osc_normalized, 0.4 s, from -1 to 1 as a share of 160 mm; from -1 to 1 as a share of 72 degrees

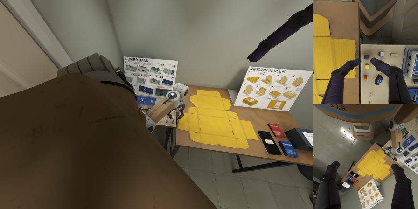R 278 58 600, 0 0 -100, 0 100 0, 126, tips 0 -74 146, 0 74 147. L 341 322 53, -10 -12 -99, -82 58 1, 23, tips 0 20 146, 0 -19 146. Base. Head 60 52. Camera 52 67 684, 30 53 -79, 87 -50 0

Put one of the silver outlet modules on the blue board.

[0.000, 0.000, 0.000, 0.000, 0.000, 0.000, -1.00, 0.000, 0.000, 0.000, 0.000, 0.000, 0.000, -0.003, 0.006, -0.164, -0.005, -0.004, -0.058, 0.64, 0.000, 0.000, 0.000, 0.000, 0.000, 0.000, 0.000, 0.000, 0.000, 0.000, 0.000]
